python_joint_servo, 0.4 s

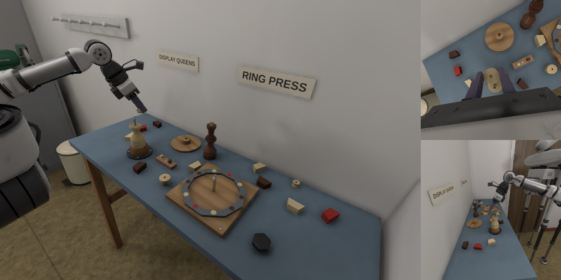R joints -86 90 71 113 84 79 -3, 711 178 198, 42 -20 -88, -44 -90 0, 34. Torso joints 651. Base. Camera 189 -365 498, 77 36 -52, 45 -89 5
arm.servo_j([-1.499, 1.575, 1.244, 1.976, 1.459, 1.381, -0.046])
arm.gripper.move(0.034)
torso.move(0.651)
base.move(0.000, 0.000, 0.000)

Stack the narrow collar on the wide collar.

arm.servo_j([-1.555, 1.557, 1.241, 2.016, 1.453, 1.386, -0.028])
arm.gripper.move(0.024)
